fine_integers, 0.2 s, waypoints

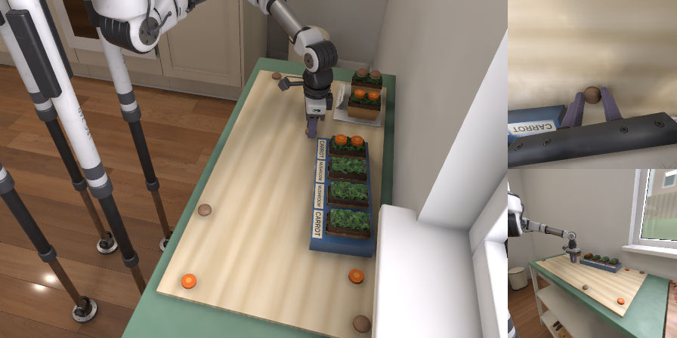R 672 20 828, 0 0 -100, 1 100 0, 30. Base. Camera 547 -846 1545, -3 70 -71, 100 4 0
67211,2033,82831,174,31384,-23,3015,0,0,0

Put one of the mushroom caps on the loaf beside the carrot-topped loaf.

67219,1834,85831,311,31383,-23,2909,1,-5,-1
